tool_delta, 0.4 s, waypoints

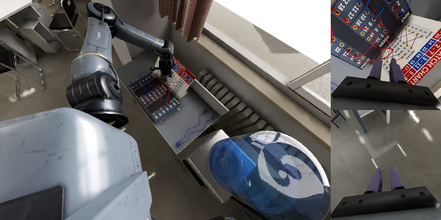R -431 926 -144, -51 86 -9, -29 -7 96, 24. L 3 686 526, 0 96 28, 32 -27 91, 24. Base. Head 74 69. Camera 1746, 0 93 36, 100 0 0

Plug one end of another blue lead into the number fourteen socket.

R500500500 L357480503493472455500 B500500500
